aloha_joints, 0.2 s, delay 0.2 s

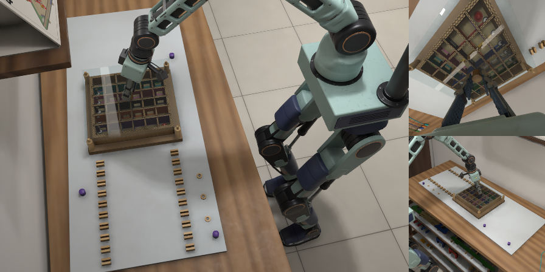R joints 4 43 -8 95 -1 25 20, 624 -138 117, 26 -15 -95, 49 87 0, 26. Torso joints 383. Base. Camera 602 793 1231, -12 -54 -83, -97 22 0
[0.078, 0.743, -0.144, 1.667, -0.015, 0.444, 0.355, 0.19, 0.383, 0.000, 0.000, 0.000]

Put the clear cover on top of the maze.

[0.078, 0.760, -0.143, 1.668, -0.014, 0.426, 0.356, 0.00, 0.383, 0.000, 0.000, 0.000]
